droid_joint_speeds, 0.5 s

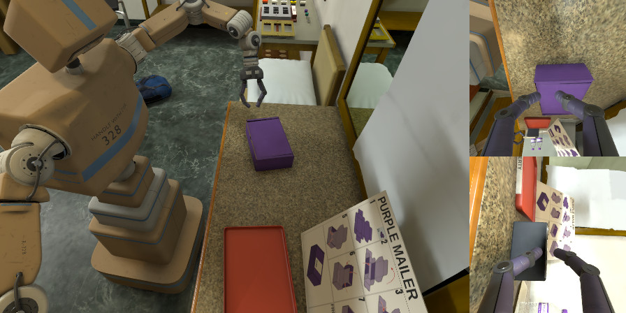R joints 30 60 -65 36 56 56 107, 496 -548 76, 87 49 0, 0 0 100, 18, tips 0 -17 146, 0 17 146. L joints 122 48 -125 83 -52 37 -27, 494 305 127, 15 -47 -87, 95 31 0, 22, tips 0 20 146, 0 -19 146. Torso joints 377. Base. Camera 571 -566 785, -12 65 -75, 99 17 0

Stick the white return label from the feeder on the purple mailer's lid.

[0.01, -0.01, -0.02, -0.01, 0.00, 0.00, 0.00, 0.97, 0.000, 0.013, 0.000, 0.000, -0.012, 0.000, 0.00, 0.00, 0.00, 0.00, 0.00, 0.00, 0.00, 0.82, 0.000, 0.000, 0.000, 0.000, 0.000, 0.000, 0.001, 0.000, 0.000, 0.000]
